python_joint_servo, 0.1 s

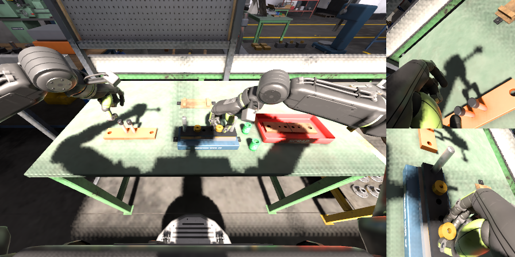R joints 95 51 -87 118 88 -58 13, 432 -98 78, 0 0 -100, 56 83 0, 22, tips 15 27 125, 21 64 126, 3 63 126, -13 60 122, -28 63 109. L joints 97 67 -77 122 72 -83 55, 459 269 131, 0 0 -100, -100 -2 0, 31, tips 16 -16 107, 16 -79 108, 6 -43 74, -10 -41 66, -22 -39 60. Torso joints 322. Base. Head 0 48. Camera 101 1 439, 67 0 -74, 0 -100 0
right.servo_j([1.651, 0.897, -1.515, 2.064, 1.532, -1.020, 0.229])
right.gripper.move(0.022)
right.move_thumb(0.015, 0.027, 0.125)
right.move_index(0.021, 0.064, 0.126)
right.move_middle(0.003, 0.063, 0.126)
right.move_ring(-0.013, 0.060, 0.122)
right.move_little(-0.028, 0.063, 0.109)
left.servo_j([1.686, 1.175, -1.351, 2.121, 1.250, -1.455, 0.956])
left.gripper.move(0.031)
left.move_thumb(0.016, -0.016, 0.107)
left.move_index(0.016, -0.079, 0.108)
left.move_middle(0.006, -0.043, 0.074)
left.move_ring(-0.010, -0.041, 0.066)
left.move_little(-0.022, -0.039, 0.060)
torso.move(0.322)
base.move(0.000, 0.000, 0.000)
head.move(0.002, 0.836)

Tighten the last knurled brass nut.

right.servo_j([1.651, 0.898, -1.515, 2.065, 1.532, -1.020, 0.228])
right.gripper.move(0.004)
right.move_thumb(0.020, 0.067, 0.105)
right.move_index(0.020, 0.041, 0.116)
right.move_middle(0.004, 0.051, 0.120)
right.move_ring(-0.013, 0.058, 0.121)
right.move_little(-0.028, 0.060, 0.109)
left.move_thumb(0.016, -0.015, 0.108)
left.move_index(0.016, -0.080, 0.108)
base.move(0.000, 0.000, -0.001)
head.move(0.001, 0.834)
